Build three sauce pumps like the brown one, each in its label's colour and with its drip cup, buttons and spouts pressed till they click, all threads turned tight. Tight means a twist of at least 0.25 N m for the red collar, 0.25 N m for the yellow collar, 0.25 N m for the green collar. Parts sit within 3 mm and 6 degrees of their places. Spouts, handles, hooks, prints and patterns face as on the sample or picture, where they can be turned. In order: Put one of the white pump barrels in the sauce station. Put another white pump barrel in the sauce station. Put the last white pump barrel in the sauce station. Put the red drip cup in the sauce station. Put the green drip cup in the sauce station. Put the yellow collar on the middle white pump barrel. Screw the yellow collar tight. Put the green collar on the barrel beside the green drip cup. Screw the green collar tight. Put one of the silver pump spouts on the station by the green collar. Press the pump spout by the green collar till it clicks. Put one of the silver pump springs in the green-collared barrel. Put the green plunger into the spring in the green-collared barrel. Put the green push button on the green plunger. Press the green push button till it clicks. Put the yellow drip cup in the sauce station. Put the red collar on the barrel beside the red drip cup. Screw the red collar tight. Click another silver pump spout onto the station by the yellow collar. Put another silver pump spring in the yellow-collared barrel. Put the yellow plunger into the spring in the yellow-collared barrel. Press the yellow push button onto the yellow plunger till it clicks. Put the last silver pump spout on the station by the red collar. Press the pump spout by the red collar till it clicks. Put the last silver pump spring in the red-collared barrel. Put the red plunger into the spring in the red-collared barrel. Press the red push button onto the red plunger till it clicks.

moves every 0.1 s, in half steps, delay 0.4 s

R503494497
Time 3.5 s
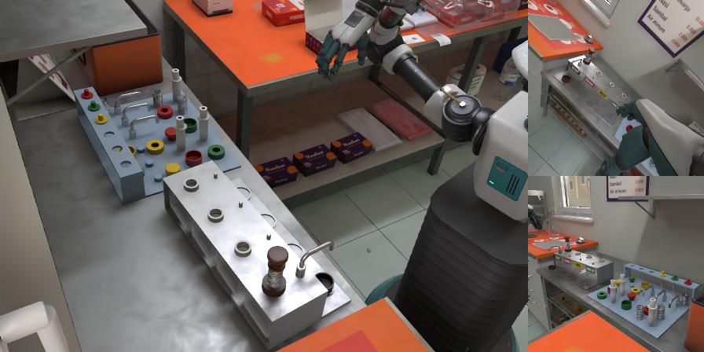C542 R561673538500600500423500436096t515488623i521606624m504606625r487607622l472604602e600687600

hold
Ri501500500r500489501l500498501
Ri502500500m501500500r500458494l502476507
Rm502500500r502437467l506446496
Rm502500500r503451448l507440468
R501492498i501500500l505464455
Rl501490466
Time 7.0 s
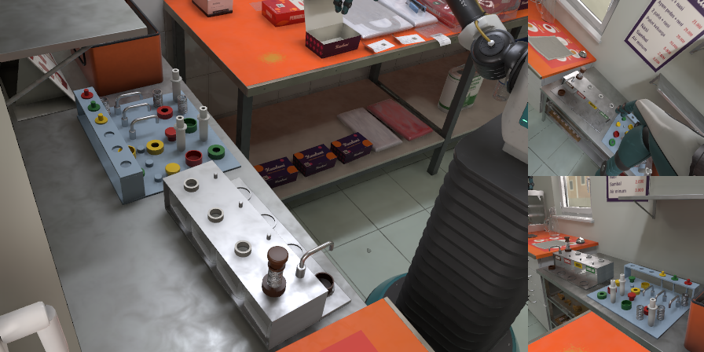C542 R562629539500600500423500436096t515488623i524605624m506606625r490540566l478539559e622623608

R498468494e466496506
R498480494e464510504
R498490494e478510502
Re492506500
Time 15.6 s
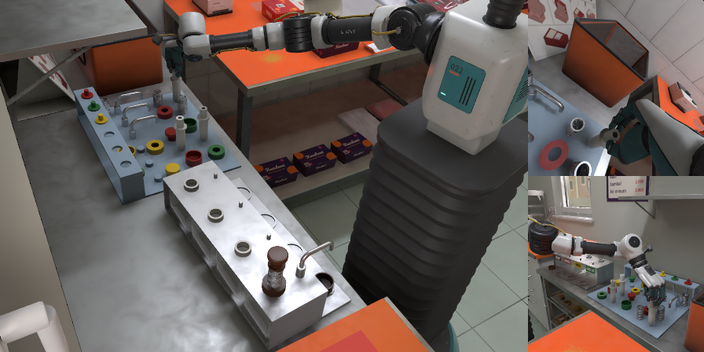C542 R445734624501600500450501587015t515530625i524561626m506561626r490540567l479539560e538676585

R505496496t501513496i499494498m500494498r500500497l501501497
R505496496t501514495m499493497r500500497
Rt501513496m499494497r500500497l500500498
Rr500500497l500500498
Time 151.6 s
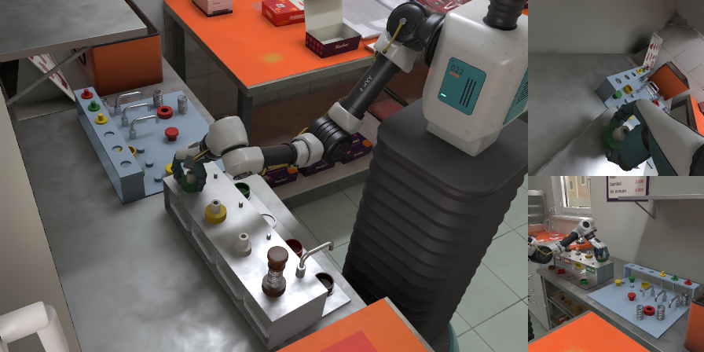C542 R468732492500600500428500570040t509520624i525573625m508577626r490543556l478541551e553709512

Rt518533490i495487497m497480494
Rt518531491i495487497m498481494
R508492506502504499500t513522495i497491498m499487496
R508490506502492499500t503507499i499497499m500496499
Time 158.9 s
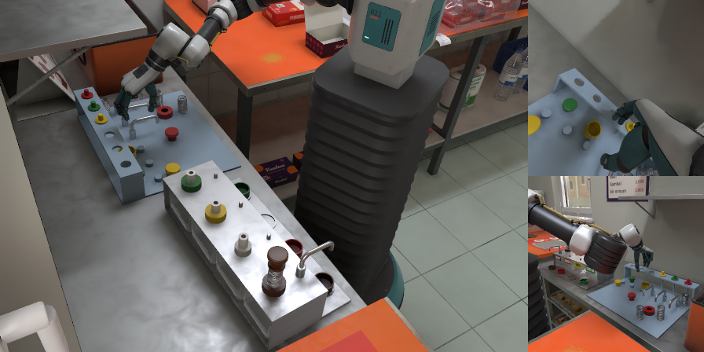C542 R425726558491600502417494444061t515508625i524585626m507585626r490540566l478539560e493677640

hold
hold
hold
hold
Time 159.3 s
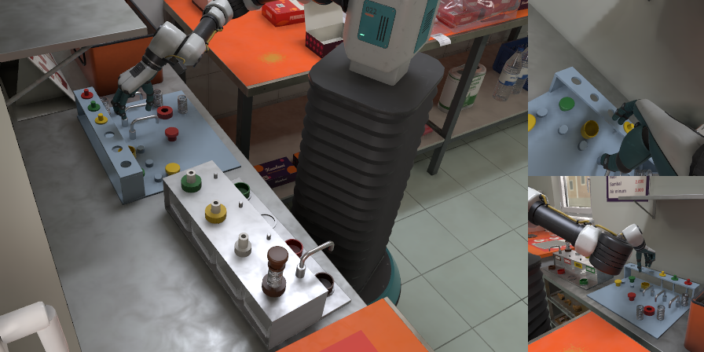C542 R425726559491600502418494444061t515508625i524585626m507585626r490540566l478539560e491677641

hold
hold
R499496498i500499500m500498500
R490490503503494497500t500510500i500488500m500487500
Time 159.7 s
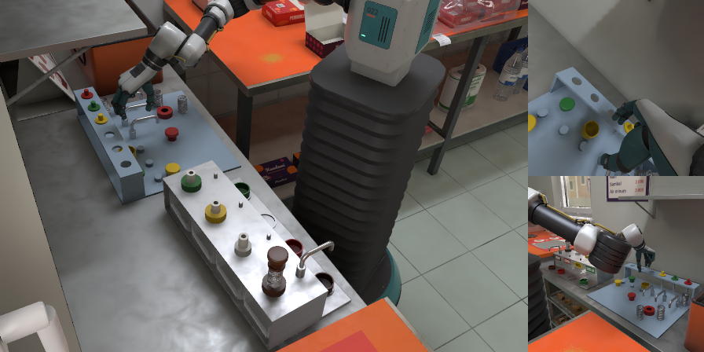C542 R424726559491600502418494444061t515508625i524585626m507585626r490540566l478539560e491677641

R477484509508488491500
R468480511509478489500t500510500i500490500m500494500
R466482514507468490500t500499499i500499499m500498499
R468482513505462495500t501510498i499493499m499492498r500500499l500500499
R472484512503460497500t500504500i500498500m500497500r499500500l501500500
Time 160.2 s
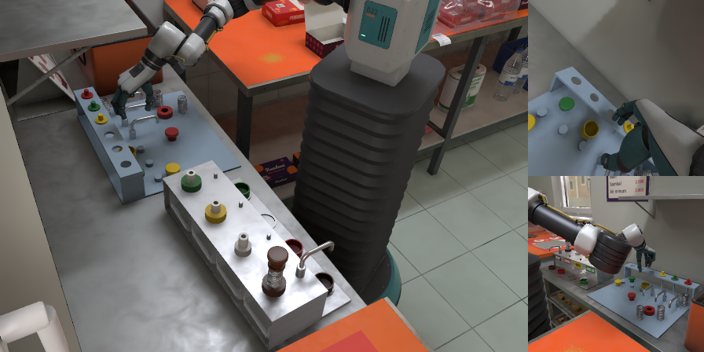C542 R423726559493600504419496441049t515514625i524578626m507577626r490540566l478539560e489675640

R479490512502460499500r499500500
R481492514502460499500t501511498i499495499m500496499r500500499l500500499
R482494516501460502500t499500500i500501500m500501500r501500500l500500501
R482494518499460502500t500497500l500500501
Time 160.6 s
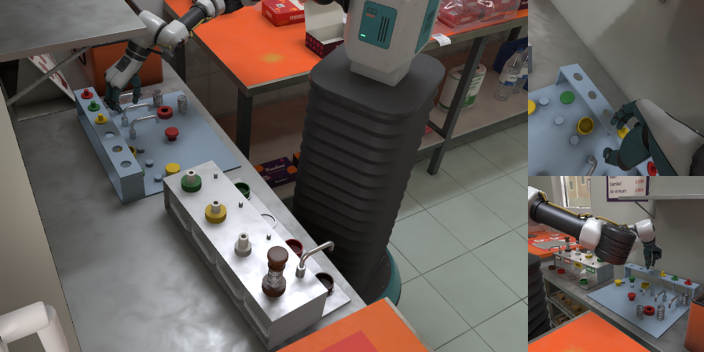C542 R416723562497600508434504425032t515522624i524570625m506569625r490540566l478539559e486671637

R483496521501460502500r500500501
R484496525501460504500
R488500532503460503500
R488502547503460503500l500500499
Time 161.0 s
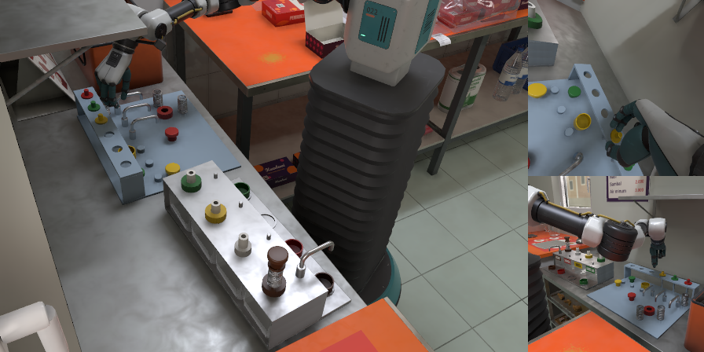C542 R411722565495600507457505410026t515527624i523569625m506568625r490540566l479539560e484670635

R492508560502460501500
R498520573499460504500
R508542571495464510500
R516566562490466515500
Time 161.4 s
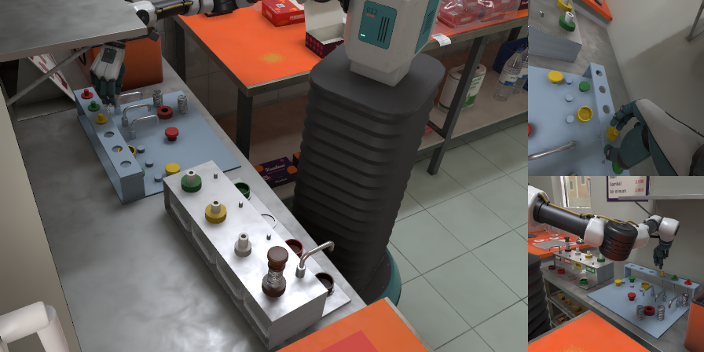C542 R407722572491599506488505401033t515523624i524571625m507570625r490540566l479539560e482671631

R520588542488468518500
R517596524490470517500
R513586509495476512500
R508562500500482506500
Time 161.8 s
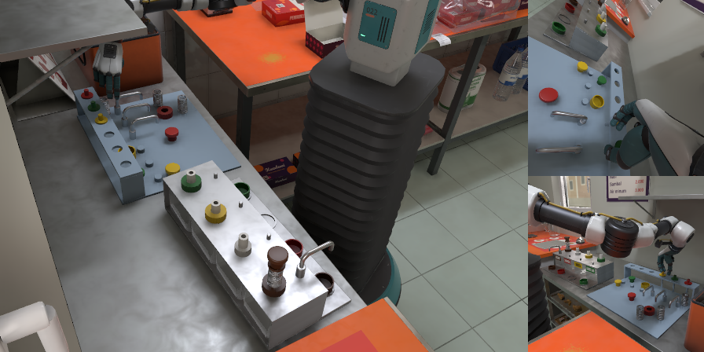C542 R406729584486599501510503401033t515523624i524571625m507570625r490540566l478539559e483668634

R508532498
R506508498502496501500
hold
hold
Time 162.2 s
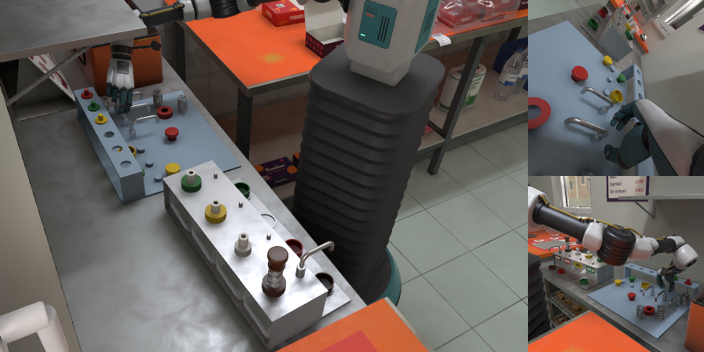C542 R408747589477597491529498404033t515523624i524571625m507570625r490540566l478539559e484678628

R504496501500500500500
hold
hold
hold
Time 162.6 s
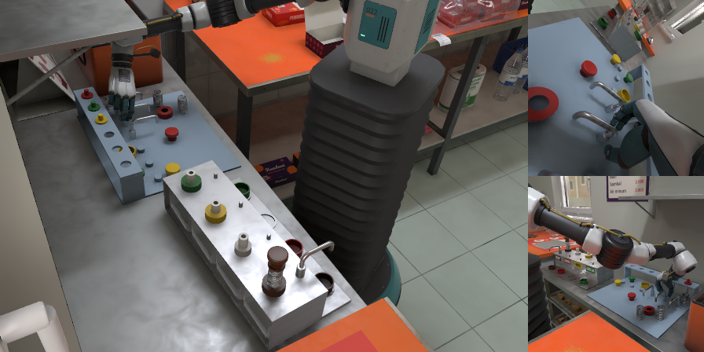C542 R408750589477597492532499405033t515523624i524571625m507570625r490540566l478539559e484679626

R506494498
R506496498
R506508500
R506520500t500505500i500495500m500494500
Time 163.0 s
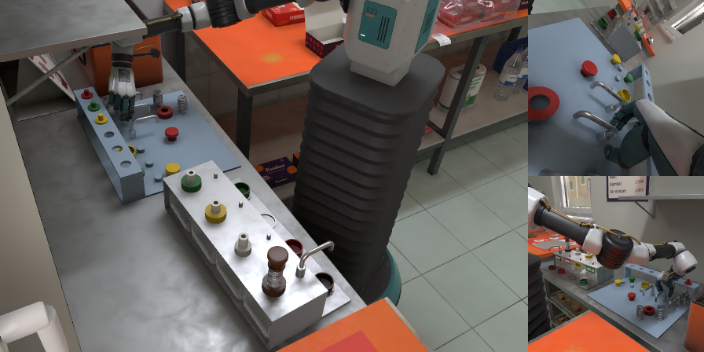C542 R408751589477597491532499405033t515523624i524571625m507570625r490540566l478539559e484679626

R506524498t500511500i500489500m500488500
R506520498t500511500i500488500m500488500
R506512498t500510500i500495500m500494500
Rt500498500m500499499
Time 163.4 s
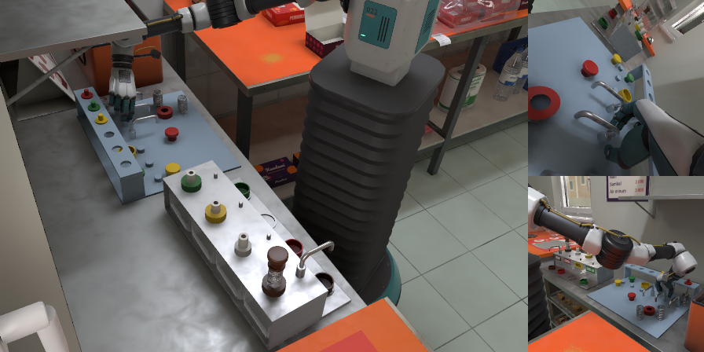C542 R409753589477597491532499405030t515524624i524570625m507569625r490540566l478539559e484681624

Rt501506498i499497499m499496498r500500499
Rt502513495i498493497m499492496r500500497l501500497
Rt502519494i498491497m499490496
Rt502517494r500500497
